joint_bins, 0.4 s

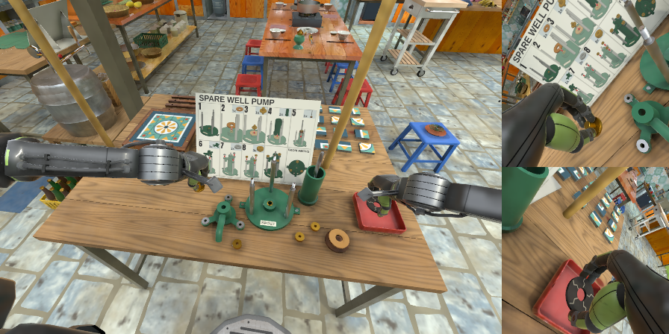R joints 96 60 -124 111 -141 52 -111, 493 -313 93, 0 -19 -98, 100 5 -1, 50, tips 16 13 124, 24 78 125, 7 78 125, -10 43 56, -22 42 51. L joints 93 57 -109 129 41 -70 71, 444 208 157, 5 17 -98, -98 18 -1, 5, tips 15 -37 124, 23 -57 125, 6 -57 125, -10 -43 56, -22 -42 51. Torso joints 441. Base. Camera 101 10 628, 67 9 -74, 14 -99 0

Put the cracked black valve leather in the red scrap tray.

114 121 128 95 126 108 129 93 128 128 128 128 128 128 128 128 128 128 128 128 128 128 128 128 128 128 128 128 128 128 0 128 128 128 128 128 128 128 128 128 128 128 128 128 128 128 128 128 128 128
